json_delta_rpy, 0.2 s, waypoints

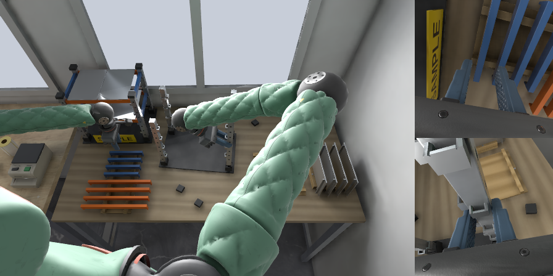R 685 -272 216, 0 -82 -57, -100 0 0, 22. L 702 225 110, 0 0 -100, -99 -10 0, 32. Base. Camera 51 -285 1107, 58 9 -81, 11 -99 -3

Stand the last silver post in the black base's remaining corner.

{"right": {"position": {"x": -0.4, "y": -0.3, "z": -6.1}, "rotation": {"roll": -0.1, "pitch": 0.0, "yaw": 0.0}, "grip": 0.01}, "left": {"position": {"x": 0.0, "y": 0.1, "z": 0.0}}, "base": {"forward": 0.1, "left": 0.1, "turn_left": 0.0}}
